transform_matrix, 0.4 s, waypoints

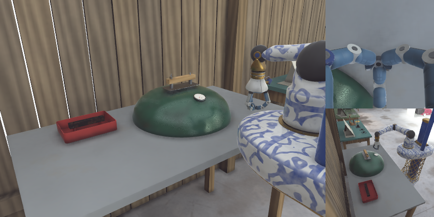R 426 -258 42, 0 -2 -100, -88 47 -1, 10, tips 0 -14 131, 11 5 131, -12 6 132. Base. Camera -259 693 481, 78 -51 -36, -56 -83 -3
matrix: -0.473 -0.881 0.000 0.426 -0.881 0.473 -0.016 -0.258 0.014 -0.007 -1.000 0.042; gripper: 0.010; thumb: 0.000 -0.014 0.131; index: 0.011 0.005 0.131; middle: -0.012 0.006 0.132
base: 0.000 0.000 0.000

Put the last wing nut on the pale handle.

matrix: 0.042 -0.999 -0.004 0.461 -0.999 -0.042 -0.009 -0.222 0.009 0.004 -1.000 0.139; gripper: 0.000; thumb: 0.000 -0.013 0.130; index: 0.007 0.005 0.130; middle: -0.007 0.003 0.129
